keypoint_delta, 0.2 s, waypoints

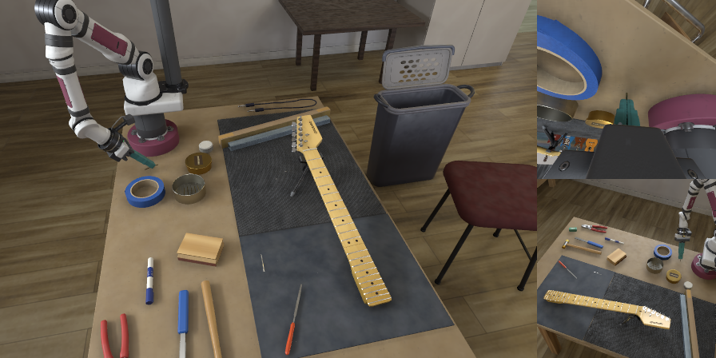R -377 758 933, 49 81 32, -55 0 83, 0. Camera 1637, 0 66 75, 100 0 0

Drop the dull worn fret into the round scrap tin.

R500473500501500501501500501
